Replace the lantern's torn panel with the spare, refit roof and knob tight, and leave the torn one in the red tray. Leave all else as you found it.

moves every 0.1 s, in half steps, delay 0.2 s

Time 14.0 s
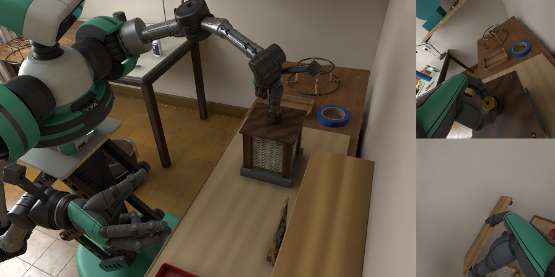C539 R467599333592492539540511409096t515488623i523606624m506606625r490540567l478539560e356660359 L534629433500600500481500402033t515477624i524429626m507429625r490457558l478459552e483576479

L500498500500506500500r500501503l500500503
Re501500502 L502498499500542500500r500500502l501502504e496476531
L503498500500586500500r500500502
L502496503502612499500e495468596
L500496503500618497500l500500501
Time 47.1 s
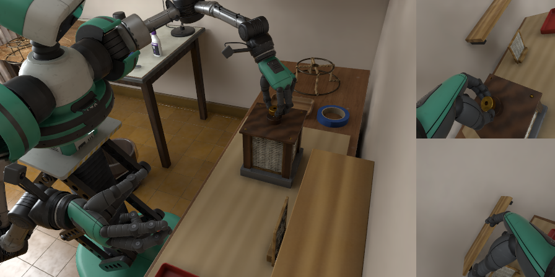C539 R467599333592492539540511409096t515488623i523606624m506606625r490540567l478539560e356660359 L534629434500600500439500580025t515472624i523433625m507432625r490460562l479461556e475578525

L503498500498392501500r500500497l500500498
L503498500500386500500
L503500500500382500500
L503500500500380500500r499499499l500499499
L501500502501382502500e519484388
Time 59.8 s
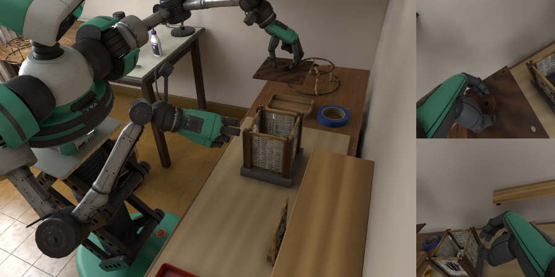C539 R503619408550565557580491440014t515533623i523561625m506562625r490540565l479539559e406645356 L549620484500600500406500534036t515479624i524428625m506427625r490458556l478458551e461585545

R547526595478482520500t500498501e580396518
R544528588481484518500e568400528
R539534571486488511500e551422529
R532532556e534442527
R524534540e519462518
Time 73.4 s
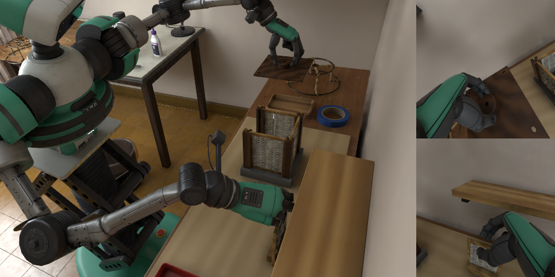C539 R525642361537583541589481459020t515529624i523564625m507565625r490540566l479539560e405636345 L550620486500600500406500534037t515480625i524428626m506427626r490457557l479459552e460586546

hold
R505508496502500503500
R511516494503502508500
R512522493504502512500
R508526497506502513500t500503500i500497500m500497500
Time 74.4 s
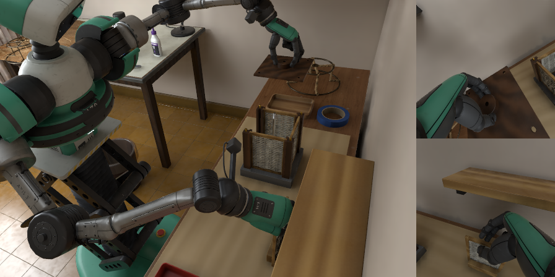C539 R527649361528585545590493457012t515533624i524560625m507560625r490540566l479539560e410633347 L550620486500600500406500534037t515480625i524428626m506427626r490457557l479459552e460586546

Rt500505500i500494500m500495500
Rt500501499i500499499m500499499
Rt500506497i499497498m499498498l500500499
Rt501512496i499496498m499496498r500500497l501500498 Lt502491498
Rt501514496i499494498m499495498l501500497
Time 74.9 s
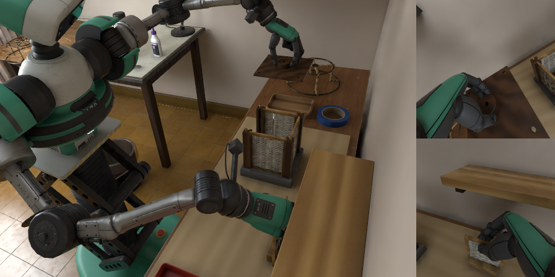C539 R527649361527585546590495457003t515536625i524554626m507555626r490540566l479539560e410633347 L550620486500600500406500534037t515480625i524428626m506427626r490457557l479459552e460586546

Rt502512496r500500497
Rm500494497r500500497l501500497 Lt501488498i499506499m500506498
Rt501511496r500500497 Lt501485497i499507498m500507497r499500499l500499499
R494494502499500496500r500500497l500500498 Lt501484497i499508499m499508498
R487484506495500491500r500500497l500500498
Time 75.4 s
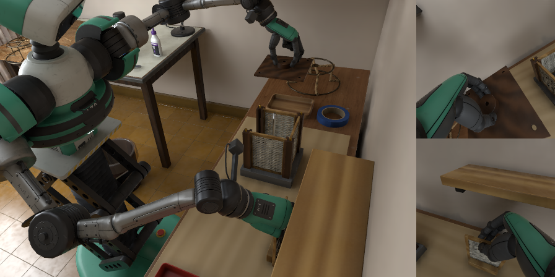C539 R527649361527585546590495457001t515538624i524555625m506555625r490540562l479539556e410633347 L550620486500600500406500534037t516479624i524427626m506427626r490457557l479459552e460586546

R481472508494500487500 Lt500482496i499508499m500508498
R477462510494500487500r499501498l500501498e477514490 Lt500484496
R475458510494500487500e478512492 Lt500486497i499507498m500507497r500499499
R472458510495500491500e479508489 Lt500488498i499506499m500506498
R460456514498500494500r500501499l500501499e475506484 Lt500489498i499505499
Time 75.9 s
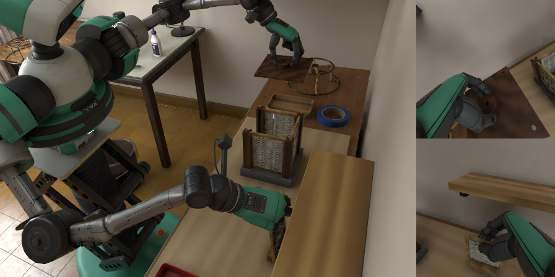C539 R524644362533584543589486457001t515538624i524555625m506555625r490540558l479539553e406635345 L550620486500600500406500534036t516479624i524428626m506427626r489457556l478458551e460586546

R439456520499498498500e467508480 Lt500488498i499506499
R428448534499500496500 Lt500487498
R428438554498500494500r500502499l500501499
R439430574498502491500
R453428586500502490500
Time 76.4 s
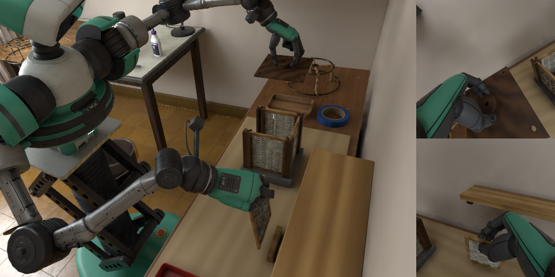C539 R513633366538583540588480457001t515538624i524555625m506555625r490541557l478541551e398638341 L550620486500600500406500534037t516479624i524428626m506427625r490457556l478458551e460586546

R460430591500502487500e523504520 Lt501489498i499505499
R462430591500502487500e534502527 Lm500505499
R464430593500504487500 Lt500490498
R466432593498504488500
R474438600498502488500e558462515
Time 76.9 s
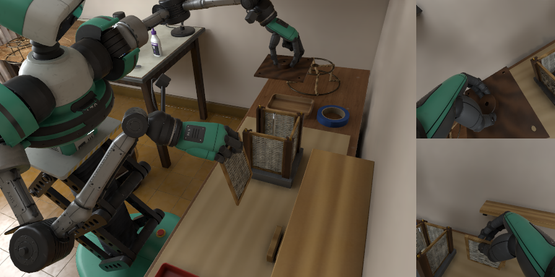C539 R501616387548579538585471456001t515538624i524555625m506555625r490543556l478542551e400639343 L550620486500600500406500534037t516479625i524428626m506427625r490457556l478458551e460586546

R486446605498502488500e563436506
R503460610500502490500t502511496i498493497e570418508
R518472613e573410521 L500498500t501489498m500506498
R533486612e572406533
R543494612e566404542
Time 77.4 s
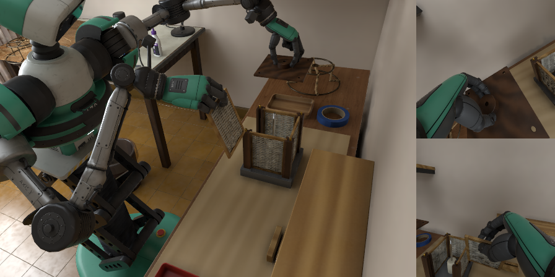C539 R497601412557574536580462453001t515538624i524554625m506555625r490543556l478542551e415627347 L550620486500600500406500534037t515479624i523428626m506427626r490457556l478458551e460586546

R544502603e557412549 Lt500488497
R542504595e547422552
R533508571e532438544 Li500506499
R520518545e516456523 Lt501485497i500507499m500507498
R508518519e505474506 Lt501483496i499508498m500509497
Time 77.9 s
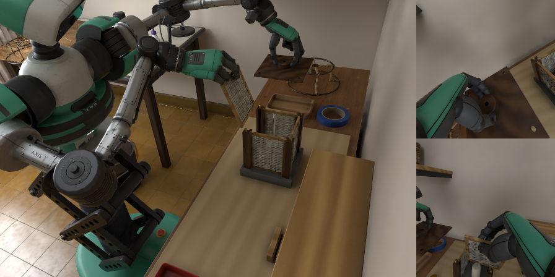C539 R507600439557574535579461453001t515538624i524554625m506555625r490543556l478542551e431605358 L550620486500600500406500534037t515479624i523428626m506427625r490457556l478458551e460586546

R501510504 Lt501482496
hold
hold
Lt502481496i499508499
R500500500498500501500 Li499509499
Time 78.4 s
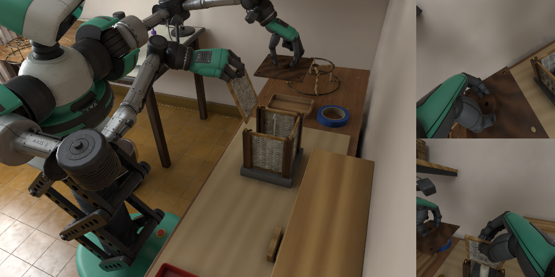C539 R509603444557574536579461453001t515538624i524554625m506555625r490543556l478542551e433599361 L550620486500600500406500534036t515479624i524428625m506427625r490457556l478458551e460586546

R503506500497498502500e500492500 Lm500509497
R504512502494496502500e499484496 Lt501482496i499509498
R504514502e499482496 Lt501484497i499508498m500508498
R503514500e499484496 Lt501486497i499506498m500507498
R502510499e498486494 Lt501487498i499506499
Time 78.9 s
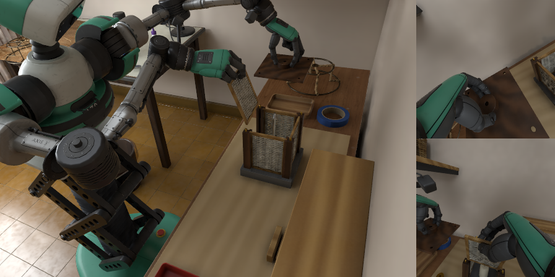C539 R510604445556575535580461455001t515538624i524554625m506555625r490543556l478542551e433597361 L550620486500600500406500534036t515479624i524428626m506427625r490457556l478458551e460586546

R499508498e499484498 Lm500506498
R499506498e499484498 Lt501485497m500507498
R499506498498498501500e497482492
R499504498e497482492 Lt501487498
R498502497500498500500e495484491 Li499506499m500506499
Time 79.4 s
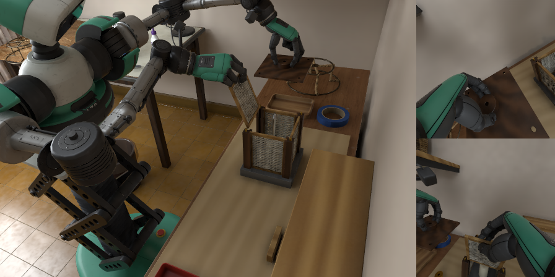C539 R511607445556575535581461455001t515538624i524554625m506555625r490543556l478542551e433593360 L550620486500600500406500534037t515479624i524428626m506427625r490457556l478458551e460586546

R498502497500498500500e496480495 Lt501488498i499505499
R498502497498498501500e496480495 Lt500489498m500505499
R500500500497500502500 Lt500491498i499504499
R504502505495502504500 Lt500492498
R506502508495502504500 Lm500504499r500501501l500501501
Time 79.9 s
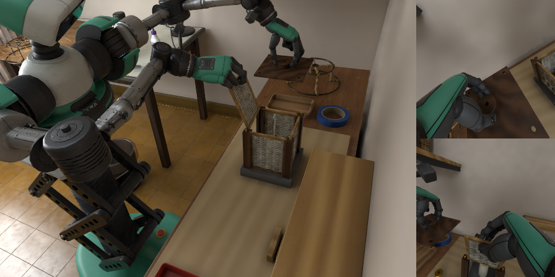C539 R510608444555576535582461457001t515538624i524554625m506555625r490543556l478542551e432589358 L550620486500600500406500534037t515479625i524428626m506427626r490457556l478458551e460586546

R508502507495502507500 Lt501489498m500505498
R513498500502502512500 Lt501484497i500507499m499508498
R521494494508500519500 Lt501481496i499508498m499509497l501500500
R532494485513500526500 Li499509498r500499499l501499499
R539496482514500530500 Lt501483496
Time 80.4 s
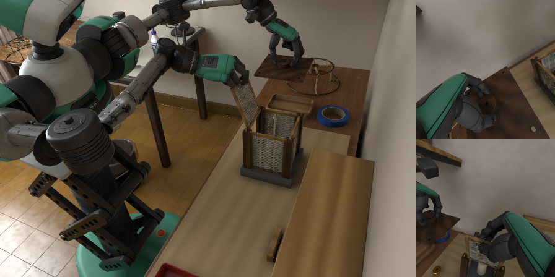C539 R512609445551580532583464457001t515538624i524554625m506555625r490543556l478542551e433587361 L550620486500600500406500534037t515479624i524428625m506427625r490458557l478459552e460586546

R541500481515500532500 Li499508499
R539500482514500530500
R524500489509502518500
R509500495 Lt501485497i499507499m501508498
Lt501486497m501507498
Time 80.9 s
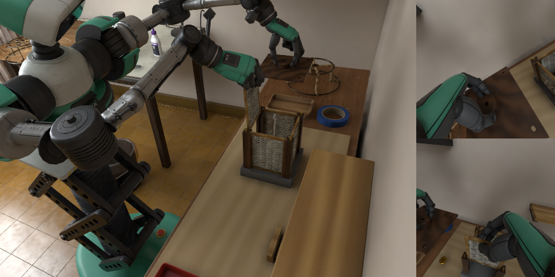C539 R521609441530586542588491454001t515538624i524554625m506555625r490543556l478542551e434587364 L550620486500600500406500534036t515479624i524428626m506427625r490457556l478458551e460586546

R499498498500500500500
Lt501487497i499506498
Lt500488498i499506499m500506499
R498506501 Lt500489498
R498520501 Lt501486497m500507498
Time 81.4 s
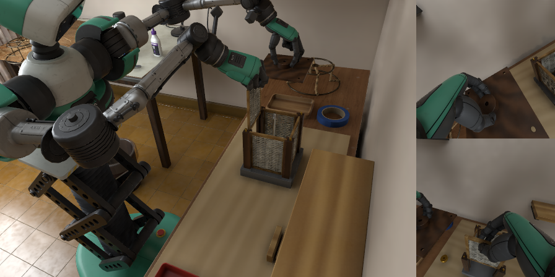C539 R522609441527586543588495454001t515538624i524554625m506555625r490543556l478542551e434587365 L550620486500600500406500534036t515479624i524428626m507427625r490457556l478458551e460586546

R499534498
R499542498 Lt501487498
R499550498 Lt501488498m500506498
R500560500 Lt501489498
R498568501 Lt501489498i500505499
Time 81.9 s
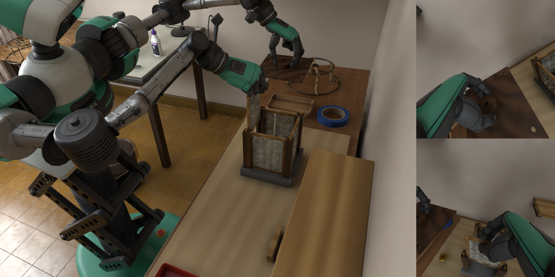C539 R522615441527586543588495454001t515538624i524554625m506555625r490543556l478542551e434590364 L550620486500600500406500534037t515479624i524428626m507427625r490457556l478458551e460586546

R498570501 Lt501490498
R497566500 Lm500505499
R499558498 Li499504499
R500544500
R500534500 Lt501488498i499505499m499506498
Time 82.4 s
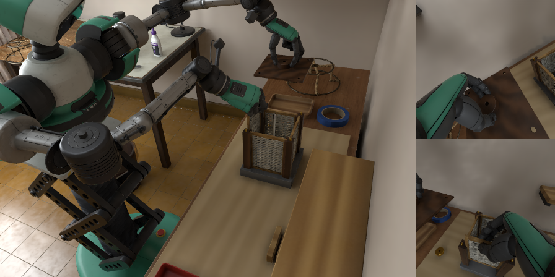C539 R522631441527586543588495454001t515538624i524554625m506555625r490543556l478542551e434597363 L550620486500600500406500534037t515479624i524428626m507427625r490457556l478458551e460586546

R500524500 Lt501487498i499506499m499507498
R499522498 Lt501486497
R499516498t500506498i499497499m500497499 Li499507499m500507498
Rt499500500i500499500m500499500
Rt500499500i500501500m500501500
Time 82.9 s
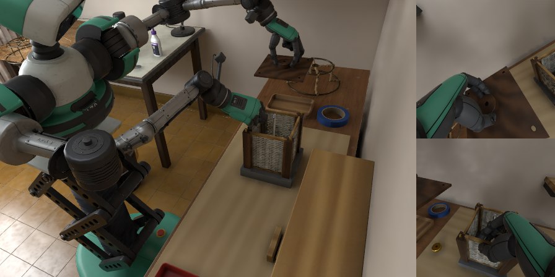C539 R522640441528586543588495454001t515538624i524554625m506555625r490543556l478542551e434601363 L550620486500600500406500534037t516479624i524428626m506427625r490457556l478458551e460586546

Rt500499500i500502500m500502500 Lt500488498i499506499
Rt500498500i500503500m500503500
Rt500498500i500503500m500503500
Rt500494500i500507500m500507500r500499504l500499503 Lt501489498m500506498
R500498500500498500500 Li500505499
